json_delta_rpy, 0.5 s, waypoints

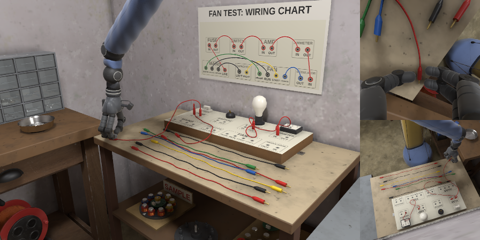R 709 74 22, -3 11 -99, -95 -31 0, 18, tips 0 -21 159, 15 20 160, -15 20 160. Base. Camera -93 -909 496, 75 58 -32, 60 -80 -4

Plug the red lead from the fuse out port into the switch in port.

{"arm": {"position": {"x": 0.4, "y": -0.4, "z": -19.8}, "rotation": {"roll": 0.0, "pitch": -0.1, "yaw": 0.0}, "grip": 0.05, "thumb": {"thumb_x": 0.0, "thumb_y": 1.5, "thumb_z": -1.1}, "index": {"index_x": 0.0, "index_y": -5.1, "index_z": -1.1}, "middle": {"middle_x": 0.0, "middle_y": -5.1, "middle_z": -1.1}}}
